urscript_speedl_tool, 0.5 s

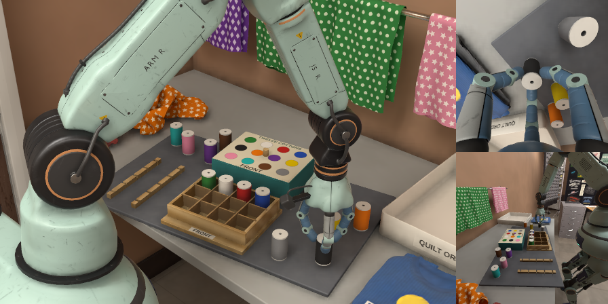R 185 751 960, 1 100 0, 6 0 100, 28, tips 0 -22 147, 19 11 147, -20 11 147. Base. Camera 1603, 0 50 86, 100 0 0

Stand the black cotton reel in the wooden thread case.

speedl(in_tool([0.111, 0.075, -0.112, -0.01, 0.00, 0.26]), a=5)
rq_move(234)
set_thumb([0.000, 0.009, -0.004])
set_index([-0.013, -0.007, -0.009])
set_middle([0.013, -0.007, -0.006])
set_base([0.000, 0.000, 0.000])
